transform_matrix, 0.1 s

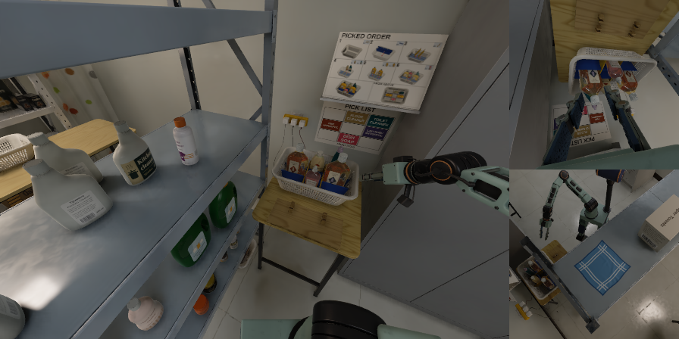R 501 -298 1077, 68 2 -73, -1 100 1, 44. Base. Head 0 40. Camera 5 135 1536, 76 0 -65, 0 -100 0
matrix: -0.734 -0.008 0.679 0.501 0.004 1.000 0.015 -0.298 -0.679 0.014 -0.734 1.077; gripper: 0.044
base: 0.000 0.000 0.000
head: 0.000 0.702

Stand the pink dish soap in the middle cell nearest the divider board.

done
